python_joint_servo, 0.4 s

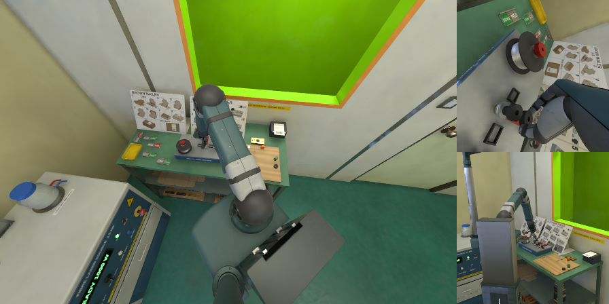R joints 9 57 99 -13 -49, 641 -111 970, 8 -47 -88, 87 47 -18, 13, tips 15 26 124, 15 64 126, 6 45 65. Torso joints 857. Base. Head -35 56. Camera -1 132 1797, 46 -32 -83, -57 -82 0
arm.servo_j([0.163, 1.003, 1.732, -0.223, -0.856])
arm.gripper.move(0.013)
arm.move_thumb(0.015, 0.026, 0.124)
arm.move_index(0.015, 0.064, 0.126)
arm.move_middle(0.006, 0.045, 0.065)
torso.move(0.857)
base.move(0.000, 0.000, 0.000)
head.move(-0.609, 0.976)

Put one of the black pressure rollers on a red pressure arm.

arm.servo_j([0.162, 1.011, 1.734, -0.238, -0.854])
arm.gripper.move(0.000)
arm.move_thumb(0.015, 0.032, 0.123)
arm.move_index(0.016, 0.058, 0.124)
arm.move_middle(0.006, 0.045, 0.067)
